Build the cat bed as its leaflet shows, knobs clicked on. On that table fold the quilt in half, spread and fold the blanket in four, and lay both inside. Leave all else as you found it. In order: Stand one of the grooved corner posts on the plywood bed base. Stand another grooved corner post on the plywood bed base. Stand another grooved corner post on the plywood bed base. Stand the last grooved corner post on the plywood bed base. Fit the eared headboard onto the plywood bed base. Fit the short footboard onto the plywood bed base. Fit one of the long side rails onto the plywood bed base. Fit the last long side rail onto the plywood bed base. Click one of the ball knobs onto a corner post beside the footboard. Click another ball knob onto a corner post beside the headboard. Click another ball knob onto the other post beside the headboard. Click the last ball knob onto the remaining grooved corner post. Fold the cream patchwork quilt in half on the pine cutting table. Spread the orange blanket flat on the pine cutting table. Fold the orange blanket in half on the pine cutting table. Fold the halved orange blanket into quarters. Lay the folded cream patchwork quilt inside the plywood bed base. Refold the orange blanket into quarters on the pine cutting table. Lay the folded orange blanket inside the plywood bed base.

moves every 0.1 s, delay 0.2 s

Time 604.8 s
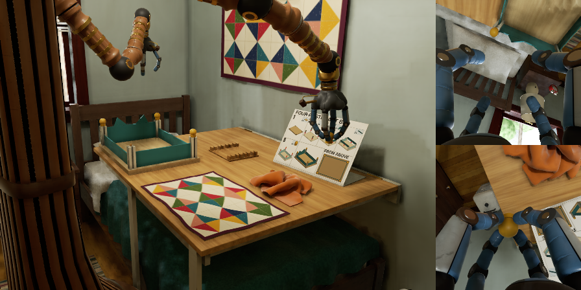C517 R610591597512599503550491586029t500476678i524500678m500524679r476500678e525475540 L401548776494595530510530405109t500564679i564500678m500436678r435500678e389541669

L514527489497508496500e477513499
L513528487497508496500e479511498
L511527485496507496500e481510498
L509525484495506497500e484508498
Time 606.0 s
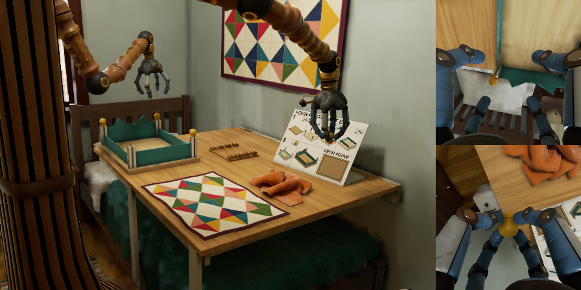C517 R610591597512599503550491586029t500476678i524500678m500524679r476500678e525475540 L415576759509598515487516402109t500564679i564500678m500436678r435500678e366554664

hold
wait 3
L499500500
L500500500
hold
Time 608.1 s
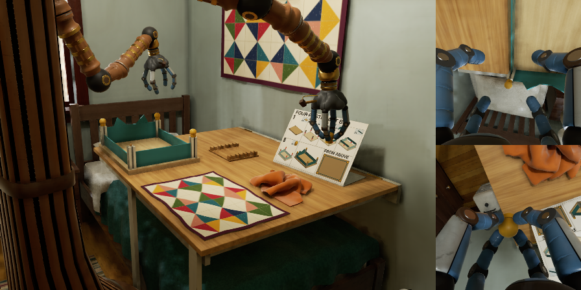C517 R610591597512599503550491586029t500476678i524500678m500524679r476500678e525475540 L427568762517597517476520405109t500564679i564500678m500436678r435500678e368551672

L518482504503508497500e500491520
L518482504503508497500e499490522
L517483504503509498500e498489523
L515484503503510498500e497489523
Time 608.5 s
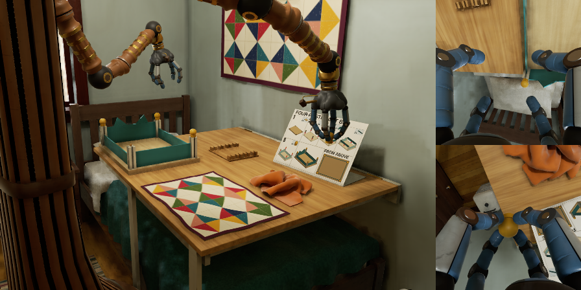C517 R610591597512599503550491586029t500476678i524500678m500524679r476500678e525475540 L437560763523595519466526410109t500564679i564500678m500436678r435500678e367548679

L513485502502510499500e495489523
L511487501502510499500e493488524
L509489501502510500500e491487524
L506492501502510501500e489487525
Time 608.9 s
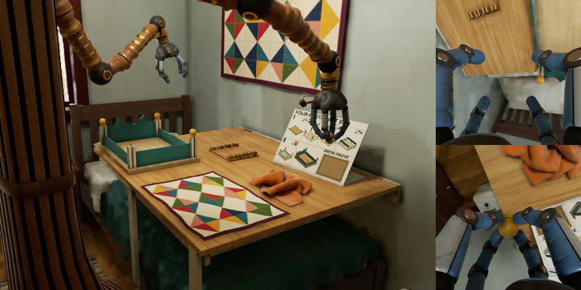C517 R610591597512599503550491586029t500476678i524500678m500524679r476500678e525475540 L444552764527594519453530417109t500564679i564500678m500436678r435500678e364544689

Rt501524487i466502478r533497478 L503495501502509501500e487487525
L499498501501509502500e485487524
L495502500500509503500e484486523
L492505501500509504500e483486522
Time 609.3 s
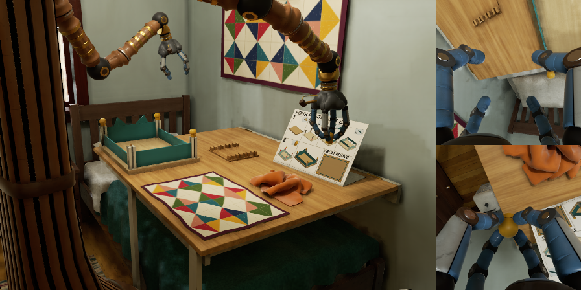C517 R610591597512599503550491586029t500476679i524500678m500524679r476500678e525475540 L448549765527594519441532426109t500564679i564500678m500436678r435500678e358539698

L489507501499509504500e482487521
L486510501499508504500e480487521
L483512501499507505500e479486519
L480514500498506505500e480486517
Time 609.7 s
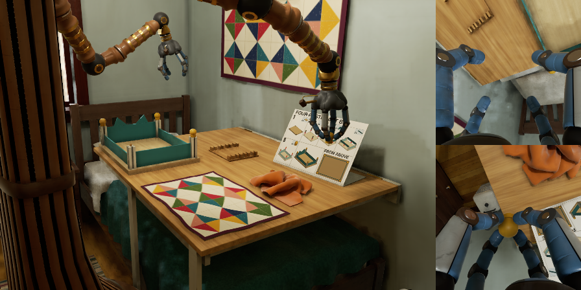C517 R610591597512599503550491586029t500476679i524500678m500524679r476500678e525475540 L444552765523596515429527435109t500564679i564500678m500436678r435500678e348535706

L478515500497505505500e480487516
L477517499496505505500e480487515
Rt501524486r533498478 L476517499496505505500e481487514
L475518499497504506500e482488512
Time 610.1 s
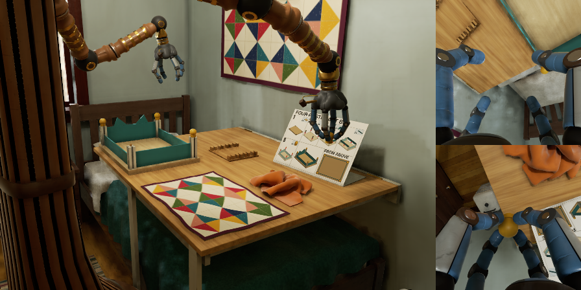C517 R610591597512599503550491586029t500476679i524500678m500524679r476500678e525475540 L436558765516598512422520441109t500564679i564500678m500436678r435500678e338531712

L475518499497503505500e483489511
L476517498496503505500e485489509
L476515498496502505500e487490508
L478514498496502504500e488491507
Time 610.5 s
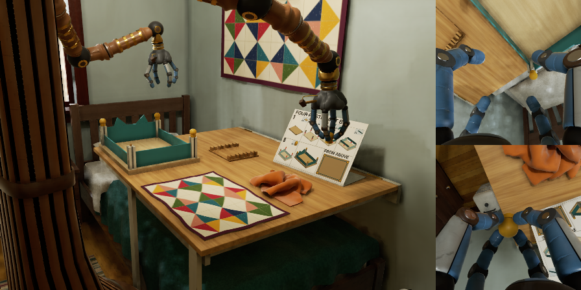C517 R610591597512599503550491586029t500476679i524500678m500524679r476500678e525475540 L425566765508599507417511445109t500564679i564500678m500436678r435500678e328528715

L481513497497502503500e490492506
L483510498498501503500e493492506
L486508498498500503500e496493505
L490507498498500502500e498494505
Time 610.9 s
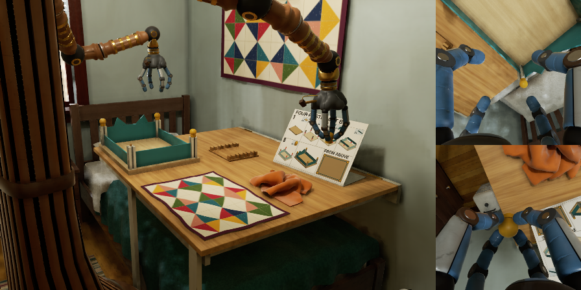C517 R610591597512599503550491586029t500476679i524500678m500524679r476500678e525475540 L416572764503600502415503447109t500564679i564500678m500436678r435500678e322526716

L493505498
hold
hold
hold
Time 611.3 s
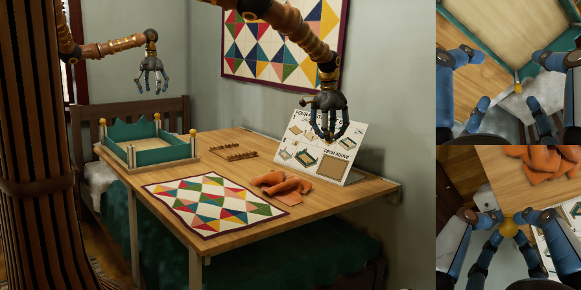C517 R610591597512599503550491586029t500476679i524500678m500524679r476500678e525475540 L413574763500600500415500447109t500564679i564500678m500436678r435500678e320525717

hold
R491500502
R482500504
R473501506500499500500
R465502508
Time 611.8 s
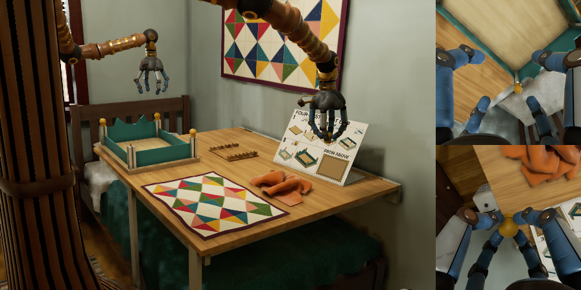C517 R608591598512599503550491586029t500476679i524500678m500524679r476500678e525475539 L413574763500600500415500447109t500564679i564500678m500436678r435500678e320525717

R457502511500498500500e501486488
R453501512501498500500e502484490
R450502513500498501500e501486494
R450503513500498501500e501490497
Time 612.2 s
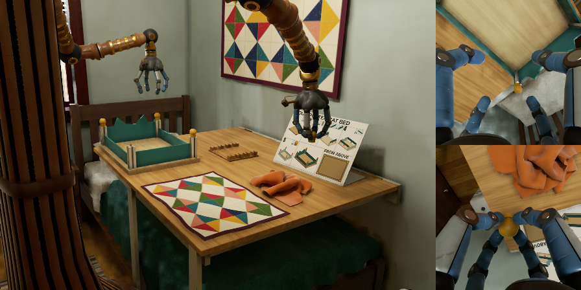C517 R592592603513599503548491587029t500476679i524500678m500524679r476500678e525470532 L413574763500600500415500447109t500564679i564500678m500436678r435500678e320525717

R451503514500498501500e501490501
R451503513500498501500
R451502513500497501500
R451503512e501496505
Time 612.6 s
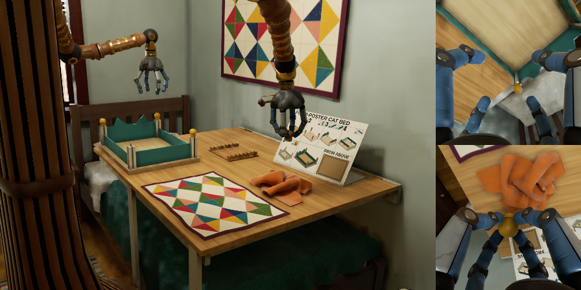C517 R568593610512599504545491589029t500476679i524500678m500524679r476500678e526463529 L413574763500600500415500447109t500564679i564500678m500436678r435500678e320525717

R451503513500498501500e502495511
R451503513500498501500
R451502513500498500500
R451503513500498500500
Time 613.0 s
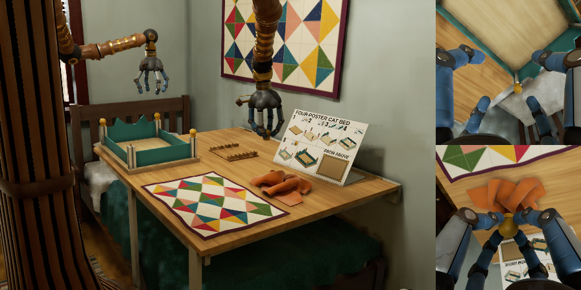C517 R549594616512599504542491590029t500476679i524500678m500524679r476500678e526461531 L413574763500600500415500447109t500564679i564500678m500436678r435500678e320525717

R451503513500498501500e501503516
R451503513500498501500e500505517
R451503512500498500500t501524486i467501478m501464477r534499477e500506518
R451504512500498500500t501524486e500507520
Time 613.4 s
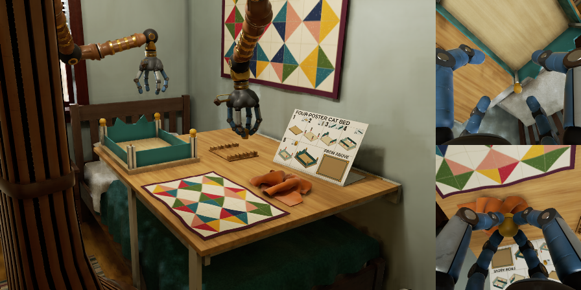C517 R525595623512599505539491592029t500476679i524500678m500524679r476500678e526464536 L413574763500600500415500447109t500564679i564500678m500436678r435500678e320525717

R451504512500498501500t501524486
R451502514500498501500t501524486
R451503513500497501500t501524486e497512526
R451504513t501524486e496512529
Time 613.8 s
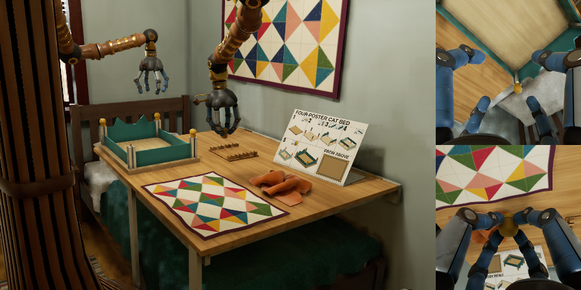C517 R504596630511599505536491593029t500476679i524500678m501524679r476500678e526469545 L413574763500600500415500447109t500564679i564500678m500436678r435500678e320525717

R451504513500498500500t501524486
R452503513500498500500t501524486
R452503514500498500500t501524486e491517533
R452504514500498500500t501524486e489517536
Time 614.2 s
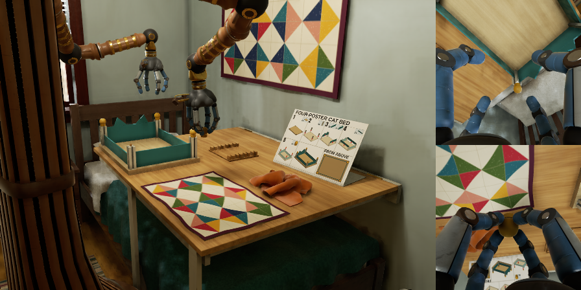C517 R483597637511599506533491594029t500476679i524500678m501524679r476500678e524477557 L413574763500600500415500447109t500564679i564500678m500436678r435500678e320525717

R452504514500498500500t501524486e488516536
R452504513500498500500t501524486e486516536
R452504513500498500500t501524486r533498477e484517535
R452504514501498500500t501524486e482517535
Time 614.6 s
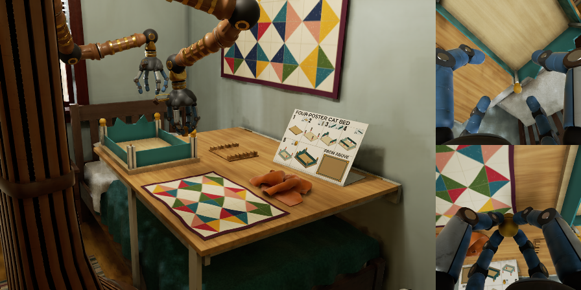C517 R464599643511599506531491595029t500476679i524500678m501524679r476500678e520483569 L413574763500600500415500447109t500564679i564500678m500436678r435500678e321525717

R452504514501498500500t501524486e479517536
R453504513500498500500t501524486e477516536
R453504513500498500500t501524486e475516535
R452504514501498501500t501524486m500464477e474515533
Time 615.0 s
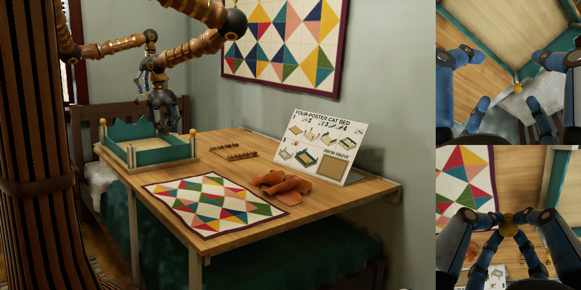C517 R440600652511599506528491596029t500476679i524500678m501524679r476500678e510493589 L412574763500600500415500447109t500564679i564500678m500436678r435500678e320525717

R452504513501498501500t501524486e472514533
R453504513501498500500t501524486i466501478e470514532
R453506513500498500500t501524486e467514531
R455508513500498500500t501524486r533498478e467512529
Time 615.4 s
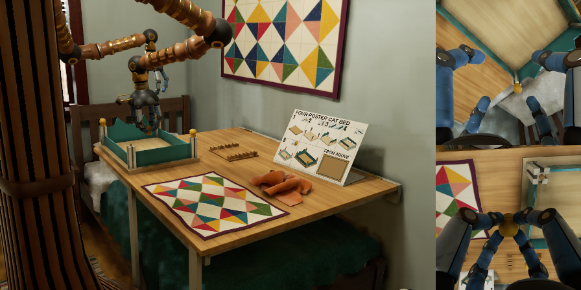C517 R419602659511599506525491596029t500476679i524500678m501524679r476500678e497501605 L412574763500600500415500447109t500564679i564500678m500436678r435500678e321525717

R464516510501498500500t502524486
R476523507t502524486
R487522504t502524486
R494518501t502524486
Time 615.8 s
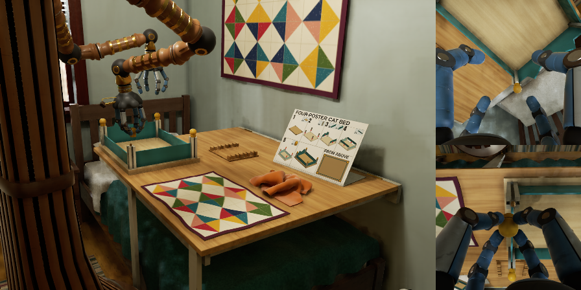C517 R403609665511599506523491597029t500476679i524500678m501524679r476500678e483508614 L412574763500600500415500447109t500564679i564500678m500436678r435500678e321525717

R499510500t502524486
Rt502524486
Rt502524486
Rt502524486
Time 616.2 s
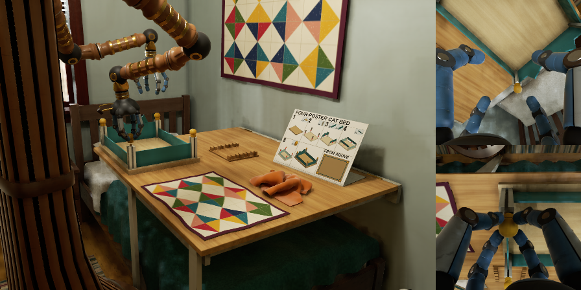C517 R402613665511599507523491597029t500476679i524500678m501524679r476500678e481511615 L413574763500600500415500447109t500564679i564500678m500436678r435500678e321525717

Rt502524486
Rt502524486
R501501498t502524486
R502502497t502524486
Rt502524486
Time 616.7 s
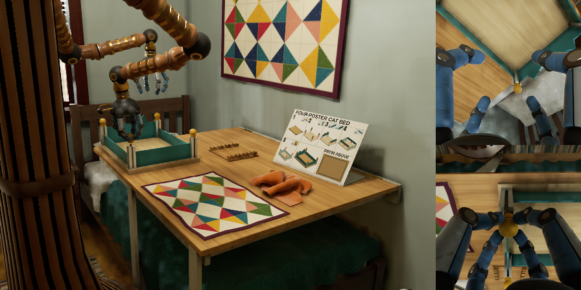C517 R402613666511599507523491597029t500476679i524500678m501524679r476500678e481511614 L412574763500600500415500447109t500564679i564500678m500436678r435500678e321525717

Rt502524486
Rt502524486
Rt502524486
R500501498t502524486
R500502497t502524486
R500503497t502524486e501496502
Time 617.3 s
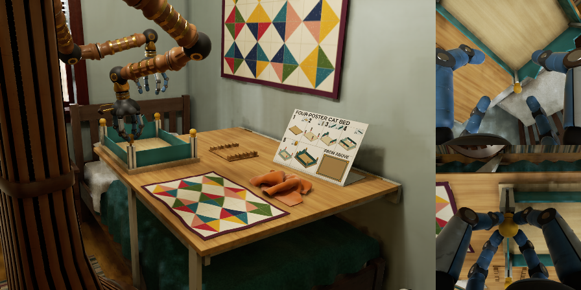C517 R402614665511599507523491597029t500476679i524500678m501524679r476500678e481511614 L412574763500600500415500447109t500564679i564500678m500436678r435500678e321525717

R500504498t502524486
R500504499t502524486
R500505498t502524486
R500505499t502524486
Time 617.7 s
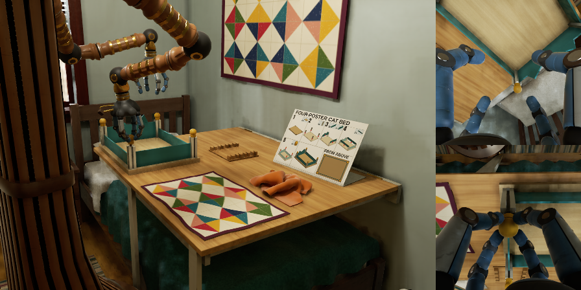C517 R402615665511599507523491597029t500476679i524500678m501524679r476500678e481511614 L412574763500600500415500447109t500564679i564500678m500436678r435500678e321525717

R500505499t502524486
R500504499t502524486
Rt502524486
R500501498t502524486
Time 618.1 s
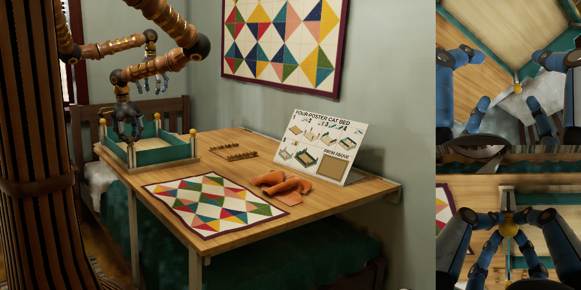C517 R402617665511599507523491597029t500476679i524500678m501524679r476500678e480512614 L412574763500600500415500447109t500564679i564500678m500436678r435500678e321525717

Rt502524486i466502478
Rt502524486
Rt502524486
R500502499t502524486
R500503499t502524486
R500503499t502524486
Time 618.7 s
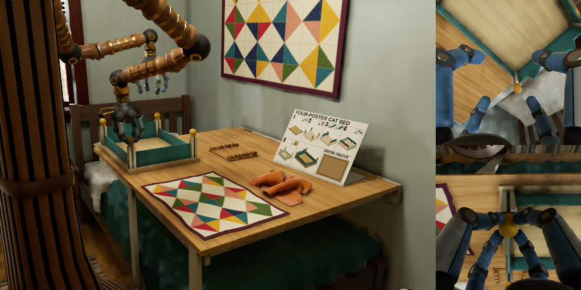C517 R402617665511599507523491597029t500476679i524500678m500524679r476500678e480512614 L412574763500600500415500447109t500564679i564500678m500436678r435500678e321525717

R500504499t502524486
Rt502524486
Rt502524486m500465478
Rt502524486
Rt502524486
Rt502524486
R500505498t502524486
R500507498t502524486
R501508498t502524486
R501509498t502524486
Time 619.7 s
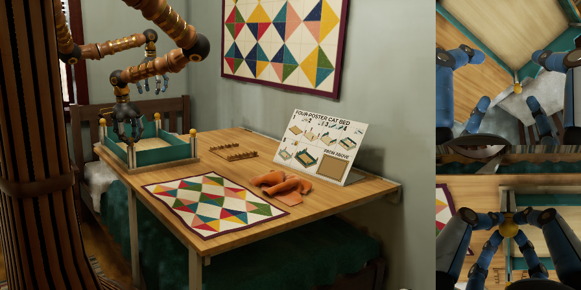C517 R402618665511599507523491597029t500476678i524500678m500525679r476500678e480512614 L412574763500600500415500447109t500564679i564500678m500436678r435500678e321525717

R501510499t502523486
R500511499t500524485i467499478m500463476r532500479
hold
hold
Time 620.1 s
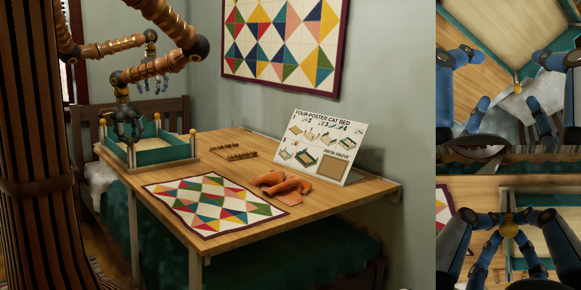C517 R402618665511599507523491597028t500477678i524501678m500525679r476500677e480512614 L412574763500600500415500447109t500564679i564500678m500436678r435500678e321525717

R501508498
R501505498
R501503499
R500501499
R500499498
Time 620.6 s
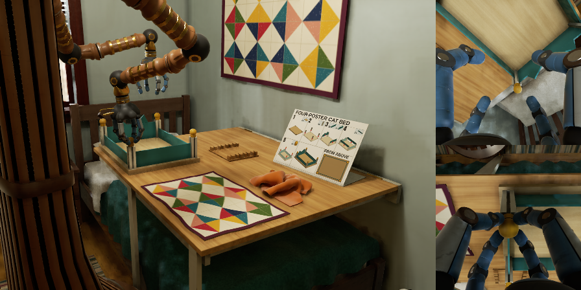C517 R402618665511599507523491597028t500477678i524500678m500525679r476500677e480513614 L412574763500600500415500447109t500564679i564500678m500436678r435500678e321525717

R500497498e502494503
hold
hold
hold
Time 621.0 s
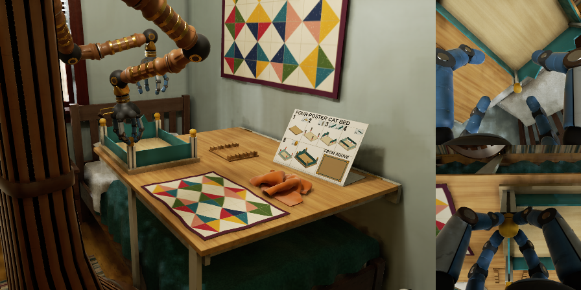C517 R402617665511599507523491597029t500477678i524500678m501525679r476500677e480512614 L412574763500600500415500447109t500564679i564500678m500436678r435500678e321525717

R500501499
R500503499
R500504498
R500504498
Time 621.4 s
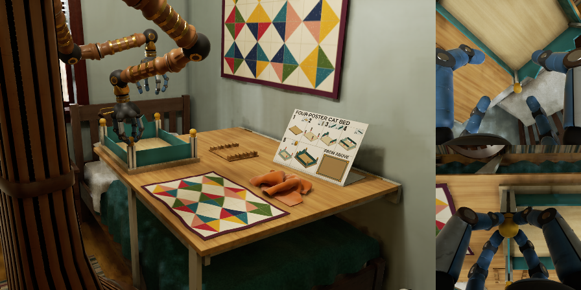C517 R402618665511599507523491597029t500477678i524500678m501525679r476501677e480512614 L412574763500600500415500447109t500564679i564500678m500436678r435500678e321525717

hold
hold
R501502499t500513494i482500491m499480490r517500491
R501500499t500501500i499500500m500499500r501500500
Rt500499500i501500500m500501500r499500500
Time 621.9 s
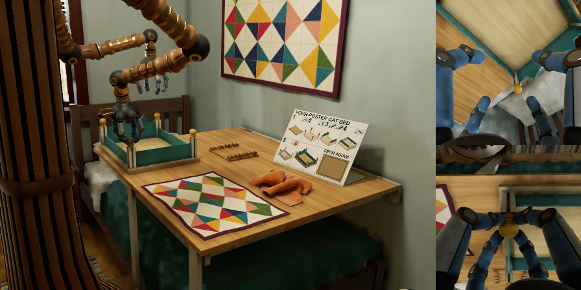C517 R402618665511599507523491597029t500476678i524500678m501525679r476500677e480512614 L412574763500600500415500447109t500564679i564500678m500436678r435500678e321525717

Rt500499499i501500499m500501499r499500499
Rt500498499i501500499m500501499r499500499
Rt500498499i502500499m500502499r498500499
Rt500491500i509500500m500510500r491500501
Rr491500501
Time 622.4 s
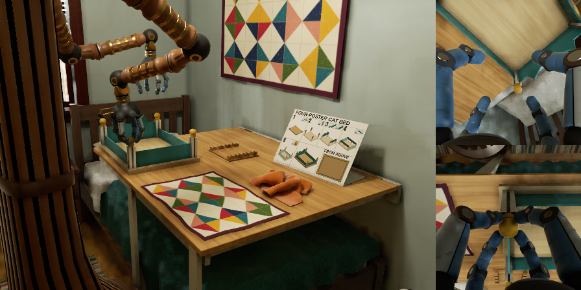C517 R402618665511599507523491597035t500473678i527500678m501528679r473500677e480512614 L412574763500600500415500447109t500564679i564500678m500436678r435500678e321525717

Rt500494501m499506500r494500501
Ri503500501
Ri501500501 Li501500501
Lt500507502i513500502m500493502r487500502
Lt500518503i538500501m500479503r462500501
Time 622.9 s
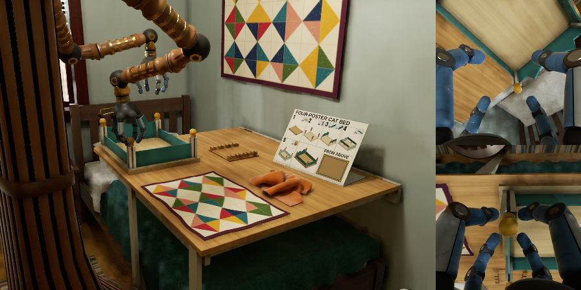C517 R402618665511599507523491597051t500465679i535500678m500536679r465500678e480512614 L412574763500600500415500447109t500564679i564500678m500436678r435500678e321525717

Rr499500501 Lt500532502i555500494m500466502r444500494
Lt500535498i558500484m500468499r443500484
Lt500523498i544500478m500475497r460500482
Lt500513497r479500487
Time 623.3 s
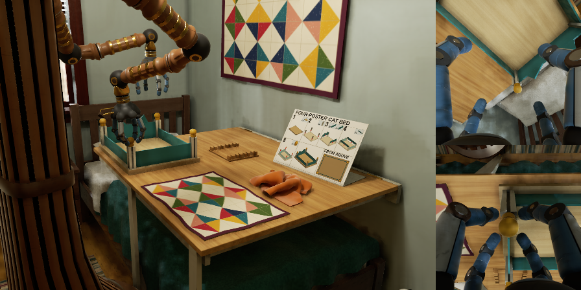C517 R402618665511599507523491597051t500465679i536500679m500536679r464500679e480512614 L412574763500600500415500447162t500590682i611500678m500409682r390500678e321525717

Lt500507498i510500491r487500490
Lr491500493
Lt500501500i507500494
Li506500495r499500499
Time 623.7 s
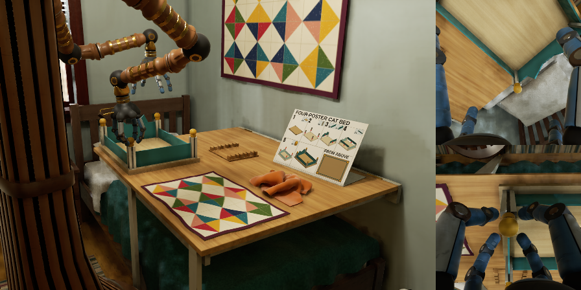C517 R402618665511599507523491597051t500465679i536500679m500536679r464500679e480512614 L412574763500600500415500447195t500610679i639500664m500391679r358500661e321525717

Li498500501r508500507
Lt500499500i484500510r520500514
Li472500516r530500518
Li474500514r528500515
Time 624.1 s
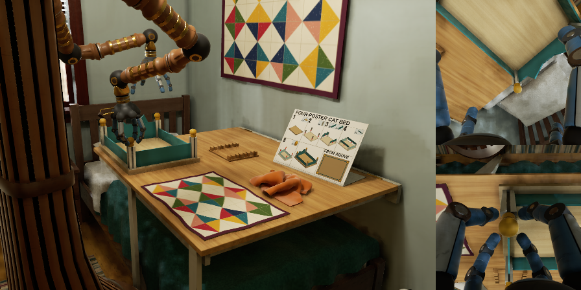C517 R402618665511599507523491597051t500465679i536500679m500536679r464500679e480512614 L412574763500600500415500447195t500610679i640500663m500391679r358500661e321525717

Li483500508
Lr508500503
hold
hold
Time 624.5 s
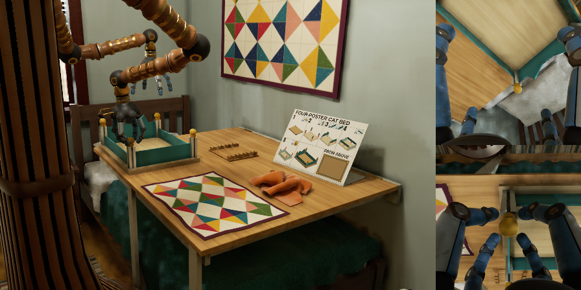C517 R402618665511599507523491597051t500465679i536500679m500536679r464500679e480512614 L412574763500600500415500447195t500610679i613500678m500391679r387500678e321525717

R500494499 L498500496500503500500t500496500i495500500m500504500r505500500e498494505
R500487499 L496500493500505500500t500490500i489500500m500510500r510500500e493491506
R500479498 L493500489500507500500t500489500i488500500m500511500r512500500e488490507
R502475498 L491500484500510500500t500491500i489500500m500511500r511500500e486492504
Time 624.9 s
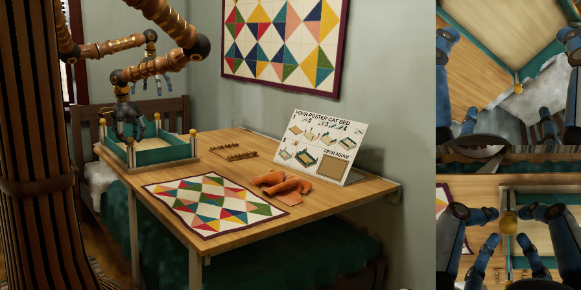C517 R402615665511599507523491597051t500465679i536500679m500536679r464500679e481511614 L412574762500600500413500451189t500605679i604500679m500396679r396500679e319523718

R509476498499497500500 L490500479500512500500t500494500i489500500m500510500r511500500e484491503
R517480498499494501500 L491501474499514500500t500495500i489500500m500510500r511500500e482488505
R523488496498491501500 L492504472499515500500t500494500i489500500m500510500r511500500e485493502
R528494496498489501500 L492504473499514501500t500493500i489500500m500510500r511500500e488498498
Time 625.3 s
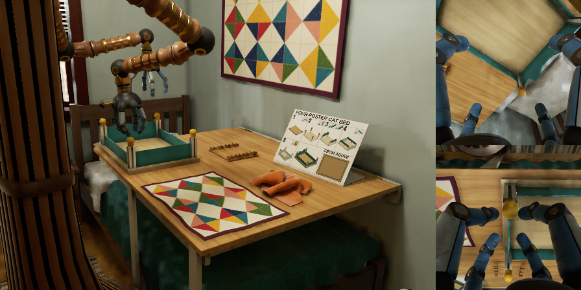C517 R406604664510599507518491598051t500465679i536500679m500536679r464500679e487504613 L407575754500600500406500467165t500594679i590500679m500410679r410500679e310520719

R531497497498488501500 L493504472499514501500t500492500i489500500m500511500r511500500e490501496
R532498497498487501500 L493504471499514500500t500492500i489500500m500511500r511500500e489501495
R533498496498487501500 L492505470500514500500t500491500i489500500m500511500r511500500
R533498497498487501500 L492504470500514500500t500491500i488500500m500511500r512500500
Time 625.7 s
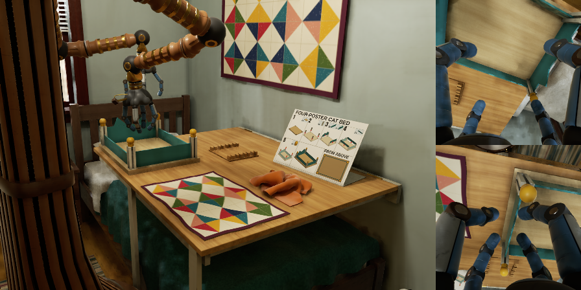C517 R419602663507600506500494600051t500465679i536500679m500536679r464500679e497496608 L404576742500600500401500489142t500584679i576500679m500422679r424500679e304521716

R533499496498487501500e519478488 L493504470499514500500t500491500i488500500m500512500r512500500
R533499496498488501500e518478488 L493505470499514501500t500491500i488500500m500512500r512500500
R533498497498488501500e517478488 L492505470499514501500t500491500i488500500m500512500r512500500
R533498497498487501500e516477488 L493504471499515500500t500489500i488500500m500513500r512500500
